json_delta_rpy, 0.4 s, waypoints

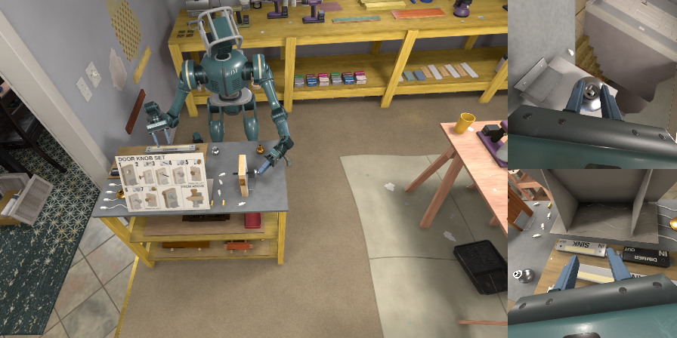R 506 -351 158, 74 25 -63, 32 -95 0, 50. L 731 171 129, 67 -70 -25, 34 0 94, 28. Base. Camera 1610 155 1258, -62 -1 -78, 5 100 -6

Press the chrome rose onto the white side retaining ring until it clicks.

{"right": {"position": {"x": -0.1, "y": -0.2, "z": -0.1}}, "left": {"position": {"x": -2.4, "y": -31.7, "z": 0.3}, "rotation": {"roll": 0.2, "pitch": -0.4, "yaw": -1.0}, "grip": 0.01}, "base": {"forward": 0.1, "left": 0.0, "turn_left": 0.0}}
